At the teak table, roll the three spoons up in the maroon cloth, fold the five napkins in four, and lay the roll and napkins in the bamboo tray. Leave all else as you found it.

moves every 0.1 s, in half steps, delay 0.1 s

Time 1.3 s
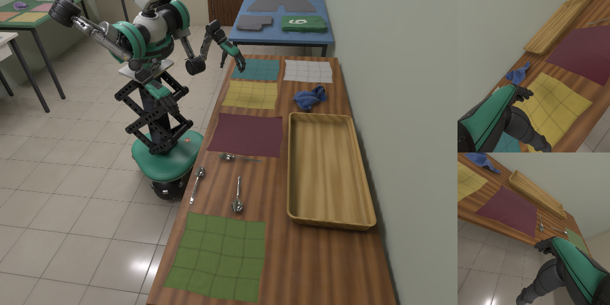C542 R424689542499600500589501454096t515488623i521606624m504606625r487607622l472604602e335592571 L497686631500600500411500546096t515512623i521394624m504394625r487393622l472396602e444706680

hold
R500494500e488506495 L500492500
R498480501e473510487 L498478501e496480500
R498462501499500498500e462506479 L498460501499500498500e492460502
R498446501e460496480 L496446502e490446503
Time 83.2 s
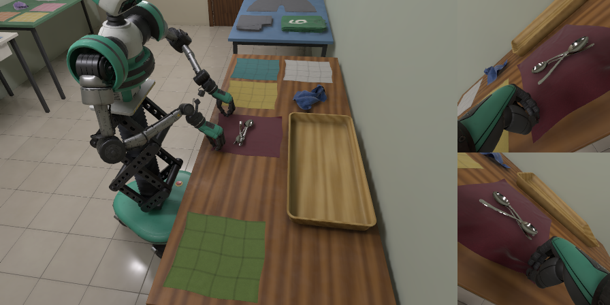C542 R479722514503600500599497484003t515536624i521555625m504554625r487554622l472556609e384685469 L489722575503600499401504516002t515459622i521443624m504441624r488444622l472442609e430659658

Rt500504500i500495500m500495500r500494500l500494500 Lt500498501i500504500m500504500r500505500l500505500
Rt500504500i500495499m500495500 Lt500497501i500506500m500505500r500505500l500506500
R502502499t500505500i500495499 Lt500496500m500504500r500505500
Lt500494500i500506499m500504500
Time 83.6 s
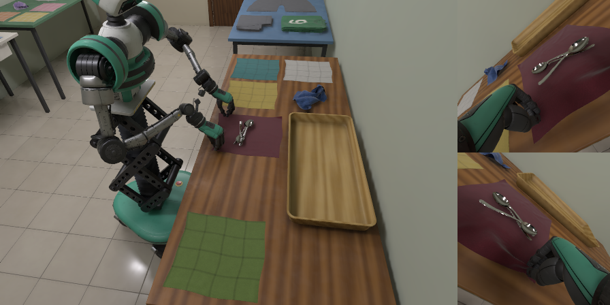C542 R479722514504600500599496484000t515538625i521551626m504549626r487548622l472549609e384685469 L489722575504600499401504516000t515460625i521447626m504445625r488450622l472449610e431658658

Rt501511497i499493498m501496498 Lt500494499i500506498m500505500
Rt502519493i499489496m501493497 Lt500494499
Rt503525489i498486494m501492496 Lt500494499m500505500
Lt501492497i499505498m500501499
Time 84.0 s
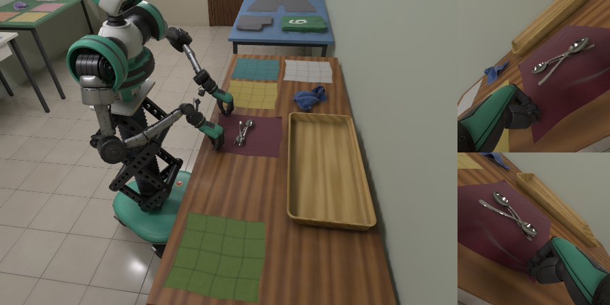C542 R479722514504600500599496484000t515539625i521550626m504548626r487547622l472549609e384685469 L489722575503600499401504516000t515459626i521449626m504450626r488453622l472451609e431658658

Lt502483494i499509497m500502498
Ri503485494 Lt503473490i498515494m500506497
Lt503474490i498516493
Lm501507497
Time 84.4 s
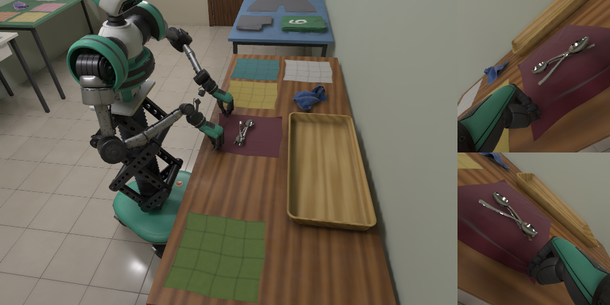C542 R479722514504600500599496484000t514539625i519551626m504548626r487547622l472549609e385685469 L489722575503600499401504516000t514455625i522449626m503451625r488453622l472451609e431658658

hold
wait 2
R499500498 L500496500
L497490499501500497500
R502496499 L497486499
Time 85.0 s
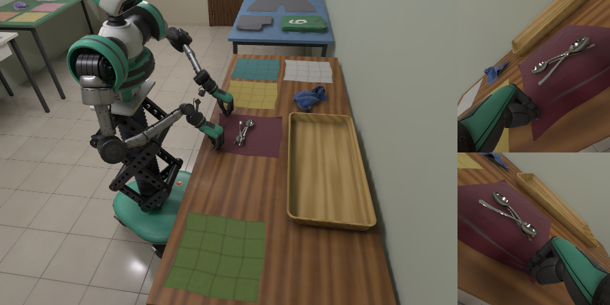C542 R479722514504600500599496484000t515540625i521550626m504548626r487547622l472549609e384685469 L489722575503600499401503516000t514454625i522448626m504452625r488453622l472451609e431658658

R502492499 L497486499
R503488501 L498490501499500498500t502485494i498511495m500502498r500497500l500497500
R503488501 Lt501494497i499506497m500501499
R503486501 Lt501508500i500494501m500493500r500492500l500492500
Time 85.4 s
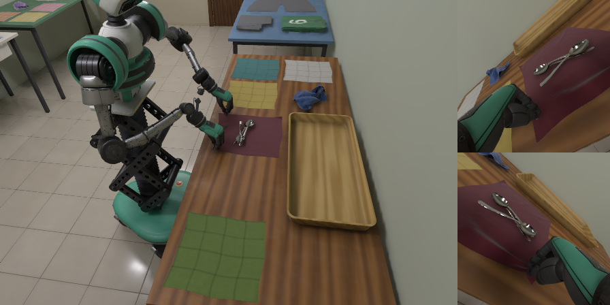C542 R480721514503600499599496484000t515540625i521550626m504548626r487547622l472549609e385685469 L489719575505600500401505516000t514454625i522448626m504451625r488453622l472451609e431658658

R504488498 L497498499t501503500i500502499m500499500r500497500l500497500
R504488498e508496494 L497498499501500497500t500508500i499497499m500494500r500493500l500494500
R502490499 Lt500503500i499500499m500498500r500498500l500498500
R502492499 L497500499t500508500i500493500m500492500r500492500l500494500
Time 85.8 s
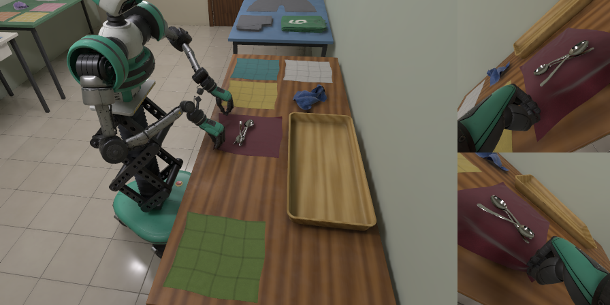C542 R480718514504600500599496484000t515540625i521550626m504548626r487547622l472549609e386685469 L489719575506600499401506516000t515459624i521447626m504448625r488447622l472445609e431658659

R500496500 L496500500t500502500i500498500m500497500r500498500l500498500
R500496500 Lt500507500i500493500m500493500r500493500l500493500
Lt500502500i500498500m500498500r500498500l500497500
Lt500508500i500493500m500493500r500493500l500492500
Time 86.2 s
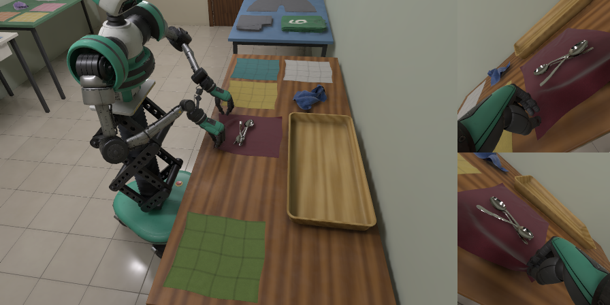C542 R480717514503600500599496484000t515540625i521550626m504548626r487547622l472549609e387685468 L488719575507600500401507516008t515464624i521442625m504441625r488441622l472440609e430658659

L497500499t500502500i500498500m500498500r500498500l501498500
Lt500507500i500493500m500493500r500494500l501493500
Lt500510500i500490500m500490500r500490500l500490500
L500500500499500498500t500511500i500489500m500490500r500490500l500489500
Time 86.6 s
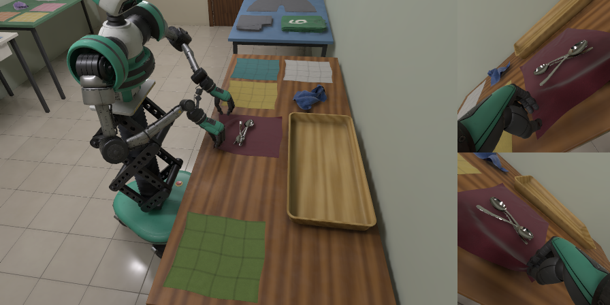C542 R480717514503600500599496484000t515540625i521550626m504548626r487547622l472549609e387685469 L488719575507600500401507516019t515470624i521436625m504436625r488436622l473434609e430658659

Li500493500r500493500
hold
hold
hold
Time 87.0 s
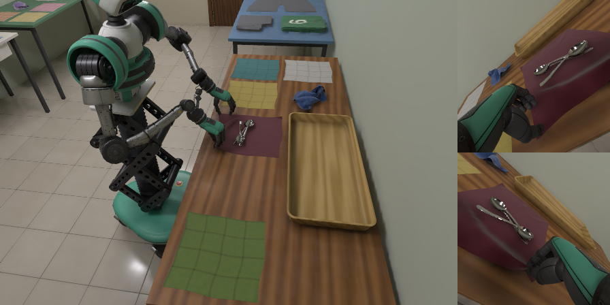C542 R480717514504600500599496484000t515540625i521550626m504548626r487547622l472549609e387685469 L488719575507600499402507516040t514480624i521426625m504426625r488425622l473423609e430658659

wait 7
L500500500
L500502500
L500506500
L500508500
L500510500
L500510500
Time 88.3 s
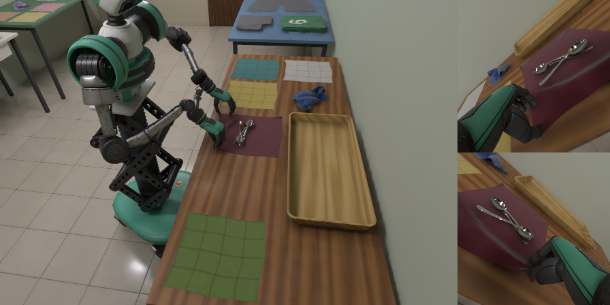C542 R480717514504600500599496484000t515540625i521550626m504548626r487547622l472549609e387685469 L488720575507600499402507516040t514481624i521426625m504426625r488425622l473423609e430658659

L500508500
L500504500
Lt501500500
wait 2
Lt501498500i500501500r500505500l500505500
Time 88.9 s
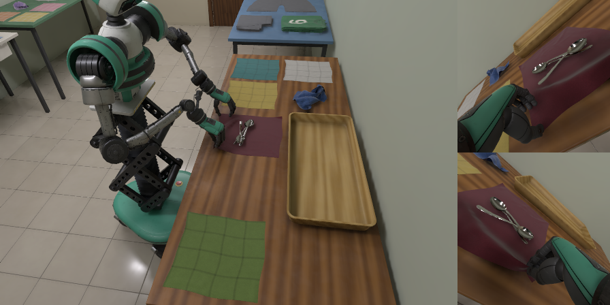C542 R480717514504600500599496484000t515540625i521550626m504548626r487547622l472549609e387685469 L488721575507600499402507516040t514481624i521426625m504426625r488425622l473423609e430658658

L503504501500500500500t501492499i500504499m500502500r500506500l500506500
L504504500t502485498i500508499m500504500
L507504501500500500500t502485497m500504499
Lt502484496i500508499m500505499r500502500l500503500
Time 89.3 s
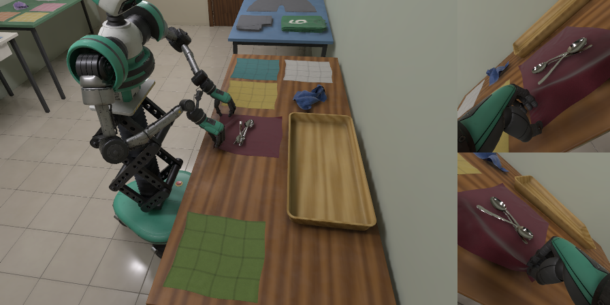C542 R480717514504600500599496484000t515540625i521550626m504548626r487547622l472549609e387685469 L488722575507600499401507516027t515472623i521431625m504429625r488431622l472429609e430659658

L504500500t501490498i500506499m500505499r500504500l500504500
L504500498500500500500t500491498i500506499m500505499r500504500l500504500
Lt498511504i500497501m500500501r500502500l500502500
L504500498t498510504i500499502m500502501r500502500l500502500
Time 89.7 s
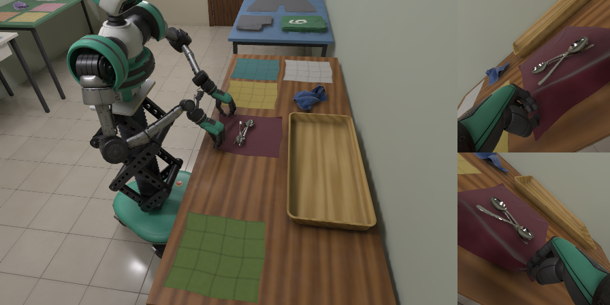C542 R480717514504600500599496484000t515540625i521550626m504548626r487547622l472549609e387685469 L489722575507600499401507516007t516459620i521439623m504434624r488435622l472432609e430659658

L504498500t499508504i500500502m500502502r500504500l500504500
L503500501501500502500m500504501
L503502501t500499501i500505500m500505500r500504500l500505500
Lt500501500i500502499m500501499r500504500l500504500
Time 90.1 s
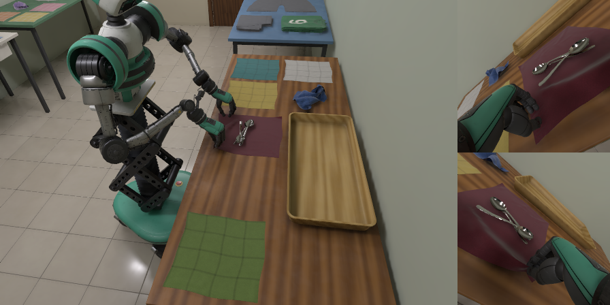C542 R480717514504600500599496484000t515540625i521550626m504548626r487547622l472549609e387685469 L490722575506600499401506516014t515466624i521438626m504437626r488438622l472436609e431659658

L504504500t500495499i500504499m500502499r500505500l500505500
Lt501488496i500507498m500503499r500505500l500504500
L504504500t501487496r500503500
L504502500t502485494i499508497m500504498
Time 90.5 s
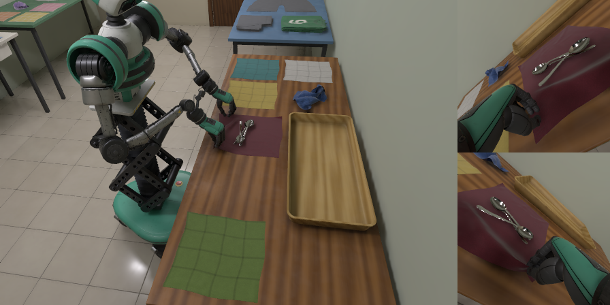C542 R480717514504600500599496484000t515540625i521550626m504548626r487547622l472549609e387685469 L490722575506600500401506516002t516459622i521444624m504440624r488444622l472442609e431659657

L504500500t501488496i499506498m500503499r500501500l500501500
Lt499508503i500498501m500500501r500503500l500503500
Lt500506504i500500502m500501502r500505500l500506500
L500500500501500502500t500504503i500501501m500502502r500505500l501506500
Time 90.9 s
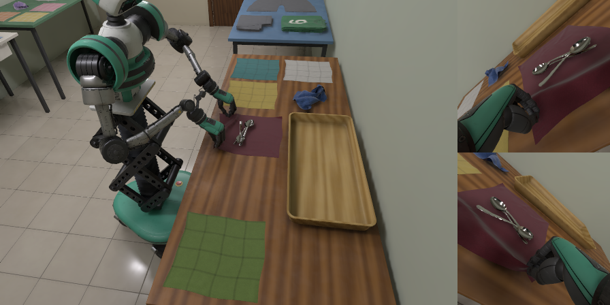C542 R480717514504600500599496484000t515540625i521550626m504548626r487547622l472549609e387685469 L491722575506600500401506516000t515457622i521445624m504442624r488446622l472444610e431659657

L500500500t500500502i500503501m500504501r500506500l501506500
Lt500498501i500505500m500505500
Lt500497501i500506500m500506500
Lt500496500i500507498m500506500
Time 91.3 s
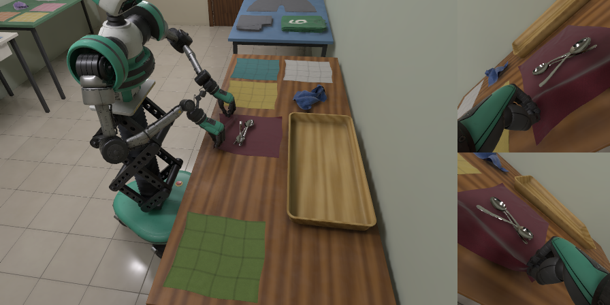C542 R480717514504600500599496484000t515540625i521550626m504548626r487547622l472549609e387685469 L491722574505600500401505516000t515457625i521447626m504447626r488452622l473451610e432659657

Lt500495500m500506500
Lt501492497i500507497m500502498
Lt502481493i499512495m501505497
Lt503473489i498515494m501507496
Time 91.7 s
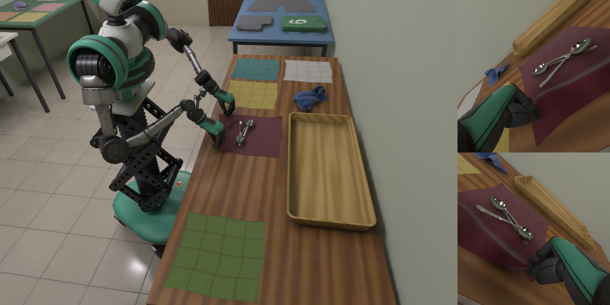C542 R480717514504600500599496484000t515540625i521550626m504548626r487547622l472549609e387685469 L491722574505600500401505516000t514458626i522450625m504451626r488453622l473451610e432659657

hold
hold
L501500502
L501496502
L501490502
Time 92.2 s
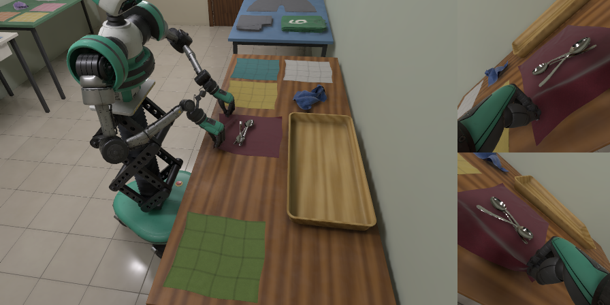C542 R480717514504600500599496484000t515540625i521550626m504548626r487547622l472549609e387685469 L491722575505600500401505516000t514455625i522450625m504451626r488453622l473451610e432659657

L500484500
L499482498499500503500
L499482498
L500486500t501500500i499499500m500498500r500496500l500497500
